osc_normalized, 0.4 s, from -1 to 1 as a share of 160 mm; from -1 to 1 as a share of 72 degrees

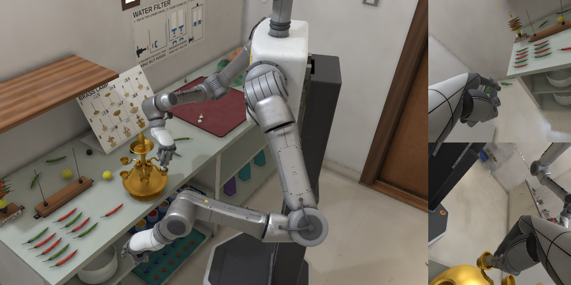R 439 83 168, 15 27 -95, -78 63 6, 0, tips 17 42 135, 18 58 136, 7 47 72, -11 45 64. L 344 563 204, 0 0 -100, -99 -17 0, 0, tips 27 -85 102, 31 -119 131, 6 -43 70, -11 -41 64. Base. Camera 26 1246 1189, 14 -79 -60, -98 -20 2

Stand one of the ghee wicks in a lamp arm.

[-0.001, -0.001, -0.067, 0.003, 0.008, 0.001, 1.00, -0.007, 0.004, -0.003, 0.000, 0.000, 0.000, 0.000, 0.000, 0.000, 0.000, 0.000, 0.000, 0.000, 0.000, 0.000, 0.000, 0.000, 0.000, 1.00, 0.000, 0.000, 0.000, 0.000, 0.000, 0.000, 0.000, 0.000, 0.000, 0.000, 0.000, 0.000, 0.000, 0.000, 0.000]
